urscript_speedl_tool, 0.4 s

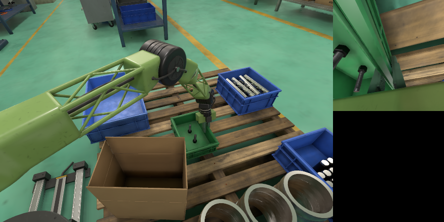R 209 824 644, 9 94 -32, 96 0 29, 15. Camera 977, -4 70 72, 100 5 0

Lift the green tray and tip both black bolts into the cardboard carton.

speedl(in_tool([-0.022, 0.000, -0.069, 0.00, 0.00, 0.00]), a=5)
rq_move(254)
